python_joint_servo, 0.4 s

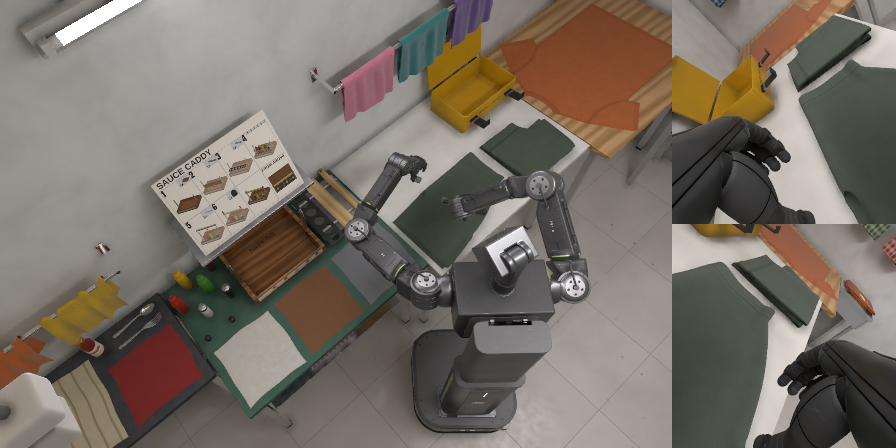R joints 116 -5 -127 101 90 -80 148, 465 1 132, 0 0 -100, 65 -76 0, 48, tips 12 9 104, 18 70 106, 3 70 105, -11 70 102, -23 72 92. L joints 74 45 -66 85 81 -62 -4, 620 190 187, 0 -3 -100, -77 63 -2, 48, tips 12 -9 105, 18 -69 105, 3 -70 106, -11 -70 102, -23 -72 91. Torso joints 709. Base. Camera -477 332 1821, 48 10 -87, 1 -99 -10
right.servo_j([2.030, -0.079, -2.221, 1.762, 1.574, -1.395, 2.582])
right.gripper.move(0.048)
right.move_thumb(0.012, 0.009, 0.104)
right.move_index(0.018, 0.070, 0.106)
right.move_middle(0.003, 0.070, 0.105)
right.move_ring(-0.011, 0.070, 0.102)
right.move_little(-0.023, 0.072, 0.092)
left.servo_j([1.291, 0.793, -1.159, 1.477, 1.412, -1.089, -0.063])
left.gripper.move(0.048)
left.move_thumb(0.012, -0.009, 0.105)
left.move_index(0.018, -0.069, 0.105)
left.move_middle(0.003, -0.070, 0.106)
left.move_ring(-0.011, -0.070, 0.102)
left.move_little(-0.023, -0.072, 0.091)
torso.move(0.709)
base.move(0.000, 0.000, 0.000)

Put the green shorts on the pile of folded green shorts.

right.servo_j([2.031, -0.080, -2.219, 1.761, 1.575, -1.396, 2.581])
right.move_index(0.017, 0.070, 0.105)
right.move_little(-0.023, 0.072, 0.091)
left.servo_j([1.361, 0.699, -1.196, 1.410, 1.451, -1.131, -0.130])
left.move_thumb(0.013, -0.009, 0.105)
